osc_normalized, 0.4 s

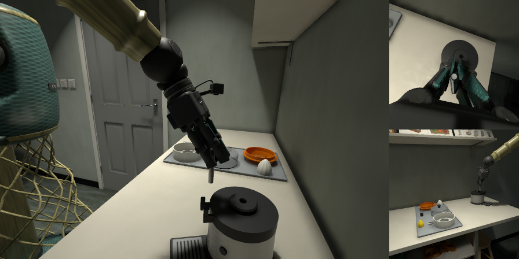R 744 -564 1078, 47 -25 -85, -48 -88 -1, 11. Base. Camera 611 -894 1233, 23 94 -26, 97 -24 2

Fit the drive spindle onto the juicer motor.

[0.256, -0.279, -0.026, 0.000, 0.000, 0.000, 0.99, 0.000, 0.000, 0.000]
